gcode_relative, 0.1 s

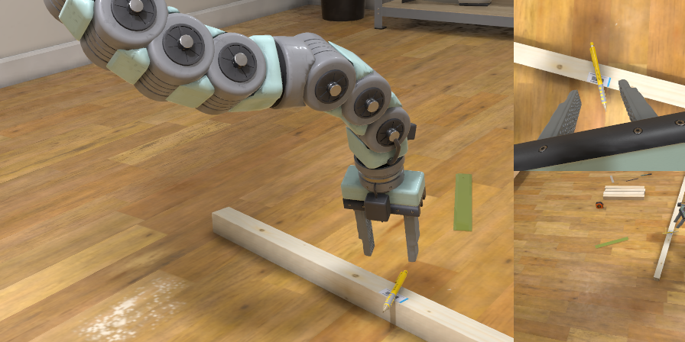R 395 -345 142, 35 -4 -94, -8 -100 1, 57. Base. Camera -722 -531 705, 88 31 -36, 32 -95 -5

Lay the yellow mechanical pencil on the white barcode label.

G91 G1 X-5.0 Y0.3 Z9.2 A0.0 B0.0 C0.0 S77.1
